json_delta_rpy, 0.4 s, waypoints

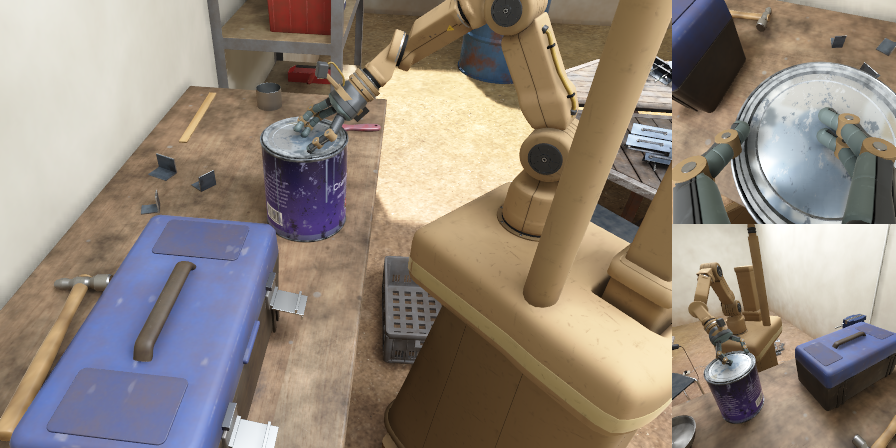R 397 249 211, 26 73 -64, 93 -35 -3, 56, tips 0 -36 122, 10 34 123, -10 34 122. Camera -313 736 690, 62 -48 -62, -61 -79 1

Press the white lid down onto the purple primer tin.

{"arm": {"position": {"x": -1.1, "y": 0.0, "z": 13.5}, "rotation": {"roll": -0.4, "pitch": 0.5, "yaw": -0.1}, "grip": 0.53, "thumb": {"thumb_x": 0.0, "thumb_y": -0.1, "thumb_z": 0.0}, "index": {"index_x": 0.0, "index_y": 0.3, "index_z": 0.0}, "middle": {"middle_x": 0.0, "middle_y": 1.6, "middle_z": 3.0}}}
